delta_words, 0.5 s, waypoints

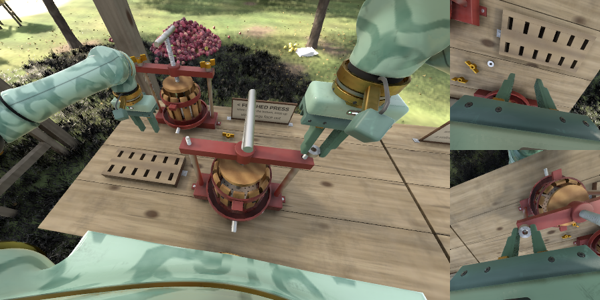R 175 241 179, 0 100 -2, -97 0 22, 23. L -265 390 379, 1 100 0, -99 1 14, 42. Base. Head 9 54. Camera 1369, 0 81 59, 100 0 0

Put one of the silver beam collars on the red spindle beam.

R right 4 down 6 away 10 close 23 L right 0 B500500500 E499500
